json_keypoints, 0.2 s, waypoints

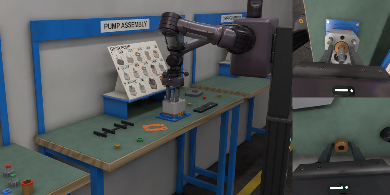R 632 -377 873, 17 -2 -98, 9 100 0, 51. L 429 92 952, 0 1 -100, 98 -18 0, 45. Base. Camera -281 1793 1444, 44 -86 -26, -89 -46 1
{"right": {"points": [611.3, -375.3, 991.4, 629.1, -412.7, 873.4, 635.1, -342.1, 873.2]}, "left": {"points": [428.9, 90.9, 1071.9, 460.8, 86.3, 951.9, 397.2, 97.9, 951.9]}, "base": [0.0, 0.0, 0.000]}

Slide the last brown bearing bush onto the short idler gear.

{"right": {"points": [611.1, -376.8, 992.5, 630.2, -399.1, 874.3, 633.5, -357.4, 874.3]}, "left": {"points": [428.8, 91.2, 1072.3, 460.8, 85.9, 952.4, 397.2, 98.2, 952.3]}, "base": [0.0, 0.4, 0.000]}
